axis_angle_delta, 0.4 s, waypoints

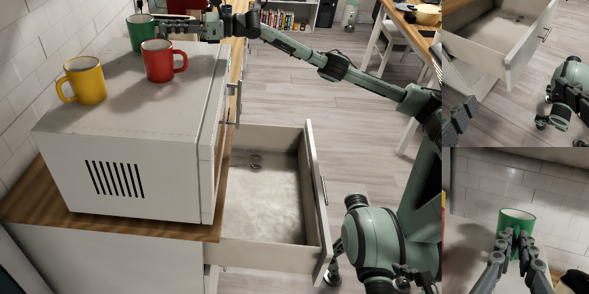R 930 -170 1279, 99 13 -2, 13 -99 0, 10. L 367 340 919, 35 -71 -61, -80 -57 20, 116. Camera 684 713 1631, 7 -74 -67, -99 -11 1

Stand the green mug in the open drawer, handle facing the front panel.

right position: -1.0 -0.1 2.0; rotation: 0.04 -0.53 0.85 0.6; gripper: 0.0
left position: 0.0 0.0 -0.1
